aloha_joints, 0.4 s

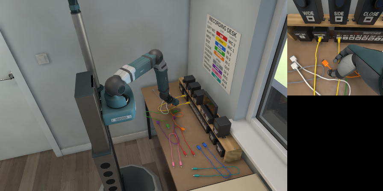R joints -35 78 95 -28 69, 491 345 54, -10 62 -78, 90 -28 -33, 18, tips 15 24 124, 15 70 126, 7 44 74. Torso joints 804. Base. Camera 68 -997 1219, 11 79 -60, 97 -21 -9
[-0.608, 1.366, 1.665, -0.496, 1.196, 0.19, 0.015, 0.024, 0.124, 0.015, 0.070, 0.126, 0.007, 0.044, 0.074, 0.804, 0.000, 0.000, 0.000]

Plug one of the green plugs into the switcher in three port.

[-0.612, 1.336, 1.732, -0.587, 0.915, 0.19, 0.015, 0.024, 0.124, 0.015, 0.069, 0.126, 0.007, 0.044, 0.074, 0.804, 0.000, 0.000, 0.000]
